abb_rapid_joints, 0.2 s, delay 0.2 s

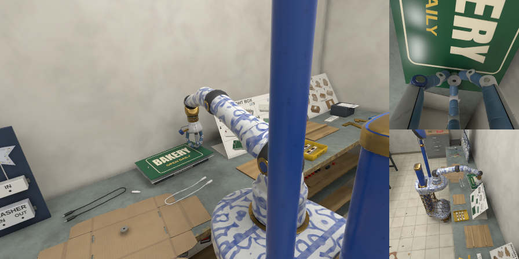R joints 9 68 -6 39 6 72 6, 694 -124 72, 0 -1 -100, 95 -32 0, 21, tips 0 -18 146, 16 10 146, -16 9 146. Torso joints 586. Base. Camera -248 418 594, 81 -47 -36, -53 -84 -10
MoveAbsJ [8.9,68.4,-6.3,39.3,5.7,72.4,5.9], vmax, fine, tool0;
g_MoveTo 20.7;
Set_thumb [0.0,-18.0,146.3];
Set_index [15.9,9.6,146.2];
Set_middle [-16.2,8.9,146.3];
Set_torso [586.2];
Set_base [0.0,0.0,0.0];

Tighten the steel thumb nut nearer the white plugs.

MoveAbsJ [6.4,68.9,-13.9,39.3,13.4,72.6,54.6], vmax, fine, tool0;
g_MoveTo 6.2;
Set_thumb [0.0,-4.9,140.1];
Set_index [1.9,-0.6,138.2];
Set_middle [-0.2,0.6,137.3];
